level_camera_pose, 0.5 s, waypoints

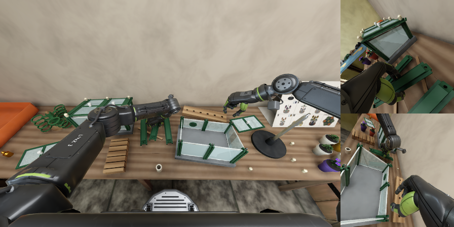R 295 421 370, -1 100 0, -85 -1 53, 15, tips 15 25 124, 15 67 126, 6 44 74, -10 40 66, -21 39 59. L -94 589 418, -2 100 1, 100 2 -10, 37, tips 15 -20 124, 24 -72 126, 6 -73 125, -10 -43 56, -22 -41 51. Base. Head 0 49. Camera 650, 0 75 66, 100 0 0
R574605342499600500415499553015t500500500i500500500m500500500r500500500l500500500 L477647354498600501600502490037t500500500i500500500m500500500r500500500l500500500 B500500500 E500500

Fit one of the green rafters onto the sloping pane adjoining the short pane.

R574604343499600500415499553015t500501501 L476621354498600495580498440022t501488498i499507499m500506499
